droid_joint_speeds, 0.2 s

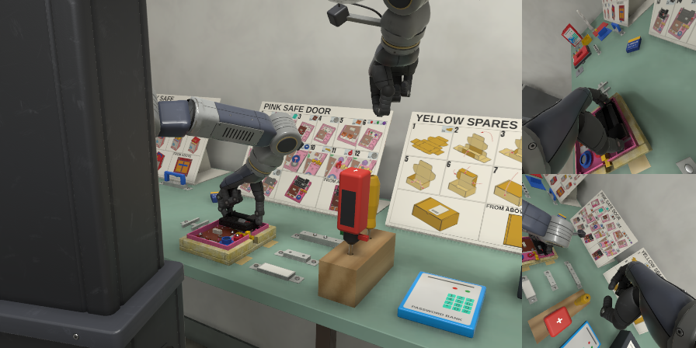R joints 78 99 -98 125 65 -51 49, 423 -244 305, 0 0 -100, 99 17 0, 5, tips 17 33 106, 18 61 108, 6 43 74, -10 40 66, -22 39 59. L joints -14 49 -58 39 8 -93 119, 545 51 52, -1 2 -100, -37 -93 -1, 75, tips 16 -4 124, 23 -94 125, 6 -94 125, -10 -43 55, -22 -41 51. Torso joints 705. Base. Camera -414 -250 428, 93 25 -27, 26 -97 -1

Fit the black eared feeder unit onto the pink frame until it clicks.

[-0.01, 0.00, 0.00, -0.01, 0.00, 0.00, 0.00, 0.95, 0.000, 0.000, 0.000, 0.000, 0.000, 0.000, 0.000, 0.000, 0.000, 0.000, 0.000, 0.000, 0.000, 0.000, 0.000, -0.01, 0.00, 0.00, -0.03, 0.00, 0.02, 0.00, 0.36, -0.010, 0.179, 0.048, 0.005, -0.092, 0.006, 0.000, -0.085, 0.011, 0.000, 0.000, 0.000, 0.000, 0.000, 0.000, 0.000, 0.000, 0.000, 0.00]
